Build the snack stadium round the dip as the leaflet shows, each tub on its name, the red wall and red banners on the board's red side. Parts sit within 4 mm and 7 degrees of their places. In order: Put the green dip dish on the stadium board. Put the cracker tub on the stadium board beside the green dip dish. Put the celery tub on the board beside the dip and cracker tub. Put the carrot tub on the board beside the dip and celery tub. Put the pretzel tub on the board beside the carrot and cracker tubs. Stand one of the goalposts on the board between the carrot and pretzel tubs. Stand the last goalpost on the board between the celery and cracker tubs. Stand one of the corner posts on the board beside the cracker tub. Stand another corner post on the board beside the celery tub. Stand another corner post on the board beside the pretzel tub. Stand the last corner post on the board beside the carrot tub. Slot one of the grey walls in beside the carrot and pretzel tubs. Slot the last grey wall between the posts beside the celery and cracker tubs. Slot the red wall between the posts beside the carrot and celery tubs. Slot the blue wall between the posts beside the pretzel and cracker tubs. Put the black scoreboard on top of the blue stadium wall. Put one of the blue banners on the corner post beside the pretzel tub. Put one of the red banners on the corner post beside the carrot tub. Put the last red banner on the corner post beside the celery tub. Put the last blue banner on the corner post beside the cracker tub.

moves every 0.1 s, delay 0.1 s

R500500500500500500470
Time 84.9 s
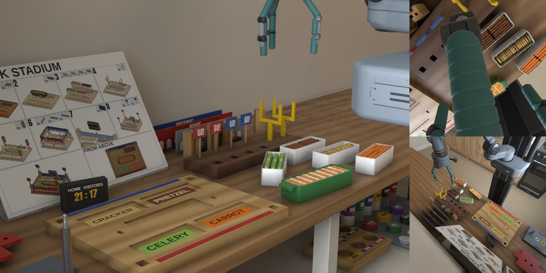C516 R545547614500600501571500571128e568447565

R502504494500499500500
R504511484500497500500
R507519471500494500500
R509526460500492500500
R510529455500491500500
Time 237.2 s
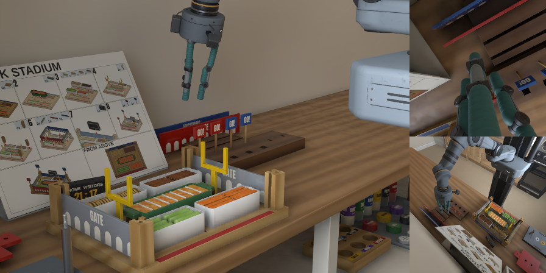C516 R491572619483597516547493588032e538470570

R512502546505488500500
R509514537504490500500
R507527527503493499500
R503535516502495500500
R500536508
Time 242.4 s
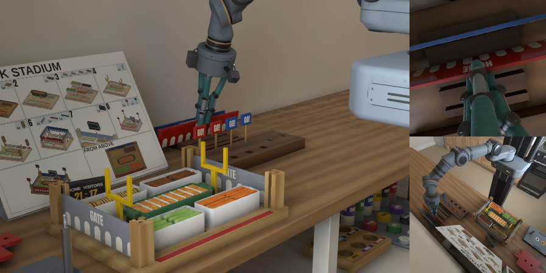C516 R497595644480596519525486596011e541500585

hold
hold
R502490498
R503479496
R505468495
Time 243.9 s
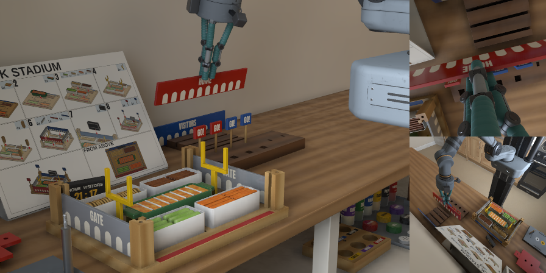C516 R500559610483597517526488596011e546456563

R502500444497500497500
R501501444497500497500
R502501445497500497500
R502500446497500498500
R502500446497500498500e500490475
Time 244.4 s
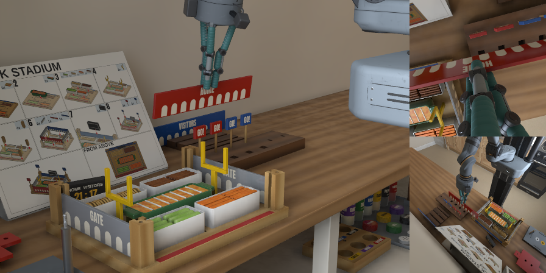C516 R501559580487598513525490596011e545447547

R502500445497500497500e499492475
R502500446497500497500
R501500446497500498500
R501500445497500498500
R502500445498500498500
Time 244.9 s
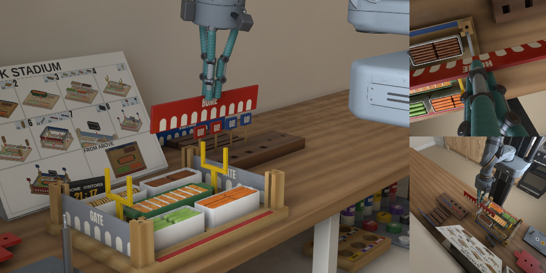C516 R502559547491599509525494597011e544441529

R502500446498501498500
R502500446497500497500
R502501446497500497500
R501503446497500498500
R502505446497500498500
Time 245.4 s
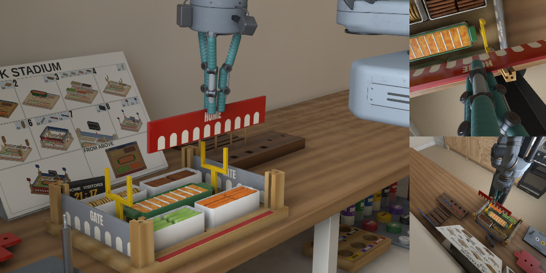C516 R503560520495600506526496597011e542439517

R502508447498500498500
R501513450498500498500
R501519459
R501523471498500499500
R501521484e483513491
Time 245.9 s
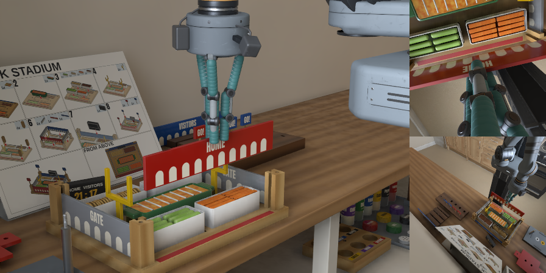C516 R503567494498600503526498597011e534441501

R500516494e489511497
R500508500e494504499
R500503501e498501501
R500500500
hold
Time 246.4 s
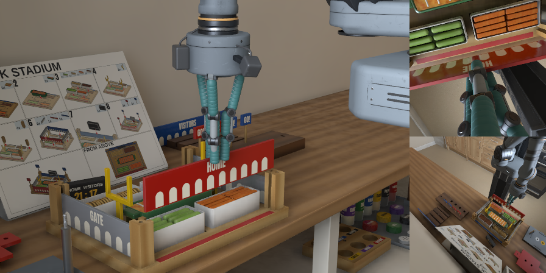C516 R504573491499600501526499597011e528445498

hold
hold
hold
R500502499
R499505499
R499506499500500499500
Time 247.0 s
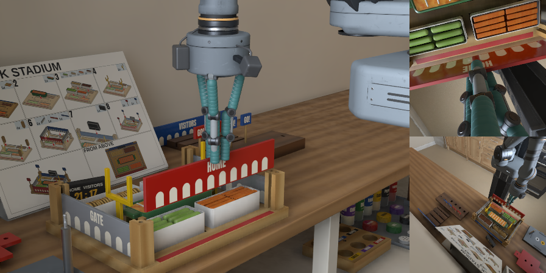C516 R504573491499600501526499597011e527446497

R499505500
R500505500
R500505500
R500505500
R500505500
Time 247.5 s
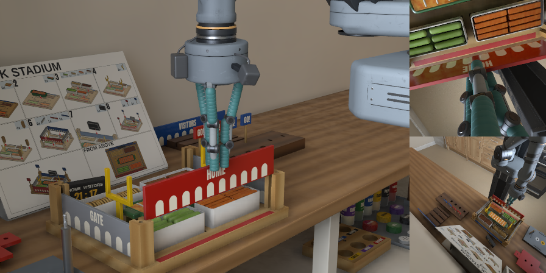C516 R503576491500600501526499597011e524448497

R500505500
hold
hold
hold
hold
R500510500
